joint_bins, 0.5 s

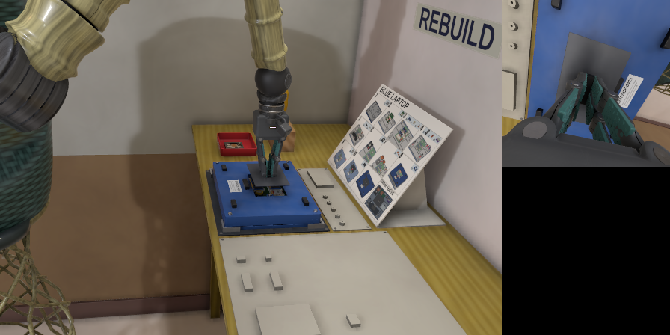R joints 138 8 2 116 -22 -23 -39, 656 -255 84, 0 -1 -100, -82 58 -1, 11. Torso joints 689. Camera -239 -1053 607, 66 63 -40, 71 -71 5

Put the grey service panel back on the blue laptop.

117 126 127 126 128 137 130 0 128
